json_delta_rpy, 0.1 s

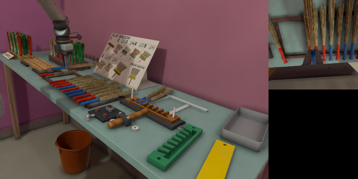R 288 526 105, 7 6 -100, 62 -78 0, 12. Camera 513 -521 373, 13 93 -34, 99 -11 8

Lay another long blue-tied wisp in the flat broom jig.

{"arm": {"position": {"x": 16.5, "y": -16.6, "z": -0.2}, "rotation": {"roll": 0.1, "pitch": 0.0, "yaw": 0.5}, "grip": 0.00}}
